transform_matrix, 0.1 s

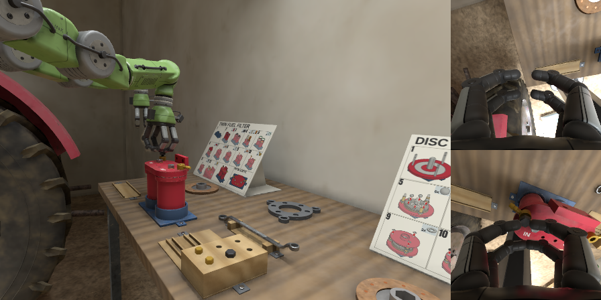R 480 102 976, -13 -5 -99, 36 -93 0, 11, tips 18 -14 131, 18 13 131, -18 6 129, -18 -6 129. L 528 458 1032, 0 0 -100, -24 -97 0, 15, tips 19 15 131, 18 -16 131, -18 -15 131, -18 16 131. Base. Camera 195 -734 1109, 54 83 -14, 84 -54 2
right matrix: 0.925 0.355 -0.132 0.480 0.352 -0.935 -0.048 0.102 -0.140 -0.002 -0.990 0.976; gripper: 0.011; thumb: 0.018 -0.014 0.131; index: 0.018 0.013 0.131; middle: -0.018 0.006 0.129; ring: -0.018 -0.006 0.129
left matrix: 0.972 -0.237 -0.004 0.528 -0.237 -0.972 -0.003 0.458 -0.003 0.004 -1.000 1.032; gripper: 0.015; thumb: 0.019 0.015 0.131; index: 0.018 -0.016 0.131; middle: -0.018 -0.015 0.131; ring: -0.018 0.016 0.131
base: 0.000 0.000 0.000

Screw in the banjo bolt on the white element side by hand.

right matrix: 0.977 -0.160 -0.139 0.479 -0.158 -0.987 0.023 0.111 -0.141 -0.001 -0.990 0.975; gripper: 0.000; thumb: 0.018 -0.006 0.127; index: 0.018 0.001 0.125; middle: -0.018 -0.002 0.125; ring: -0.018 0.002 0.124
left matrix: 0.972 -0.236 -0.004 0.529 -0.237 -0.972 -0.003 0.458 -0.004 0.004 -1.000 1.032; thumb: 0.019 0.016 0.131
